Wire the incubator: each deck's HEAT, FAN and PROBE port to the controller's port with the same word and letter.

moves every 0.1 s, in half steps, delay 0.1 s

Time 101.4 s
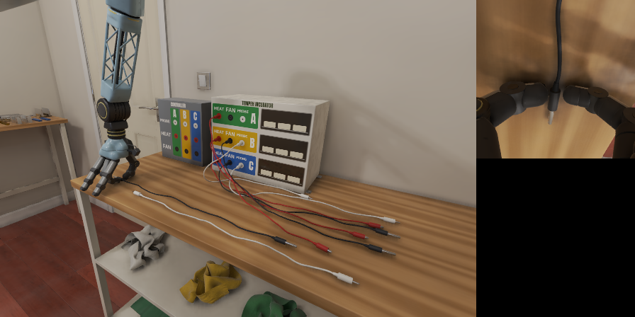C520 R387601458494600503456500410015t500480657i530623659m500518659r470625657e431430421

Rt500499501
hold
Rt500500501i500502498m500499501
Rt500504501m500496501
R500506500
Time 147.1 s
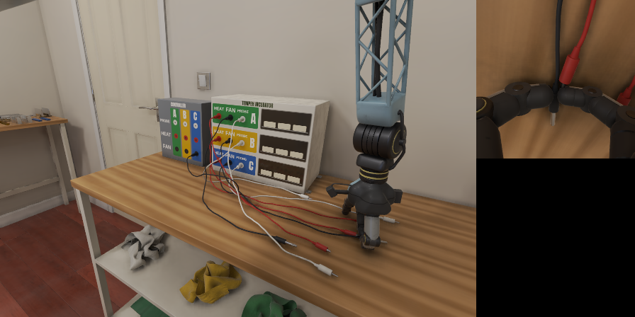C520 R585602379508600500527497596004t500485656i530620660m500512658r470615665e542425358

R496472498494500502500
R496462501i500492505r500494504
R497460502i500492505r500493504
R498468501i500492505r500493504
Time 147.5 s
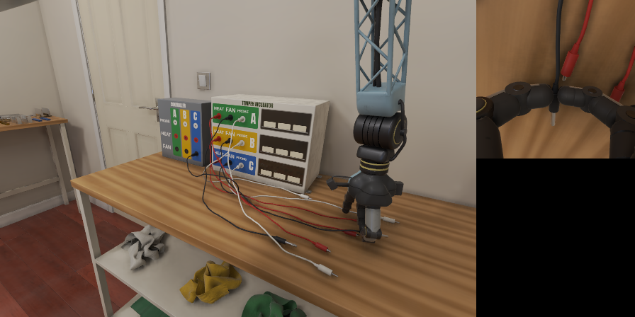C520 R585596378507600498527500596004t500485656i530611667m500512658r470607670e540421359

R497484500i500493504r500496502
Ri500493504r500496502
Ri500493504r500496502
hold
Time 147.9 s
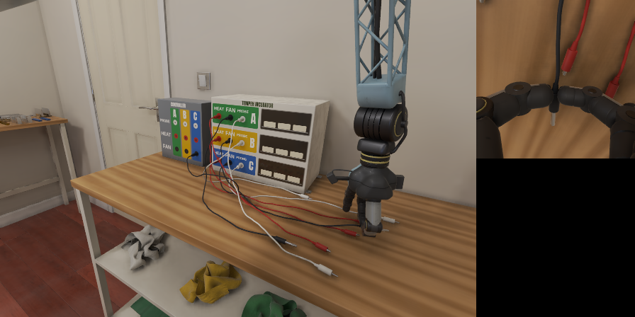C520 R584593378507600498527500596004t500485656i530602672m500512658r470601674e539417360

R500498500i500508496r500508495
Ri500519488r500520487
Ri500520487r500520487
Ri500517487r500519486
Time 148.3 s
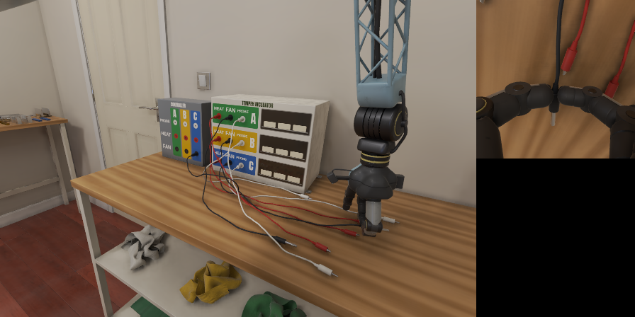C520 R584592378507600498527500596004t500485656i530611667m500512658r470611667e539417360

Ri500511491r500512490
Ri500507494r500507494
hold
hold
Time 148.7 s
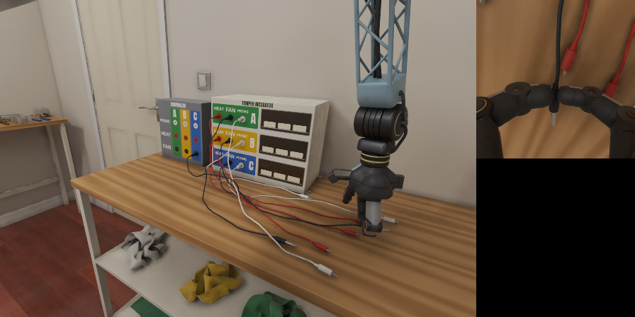C520 R584592378507600498527500596004t500485656i530626656m500512658r470626656e539417360

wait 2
R489476508
R476450518
R455432524
R434428519
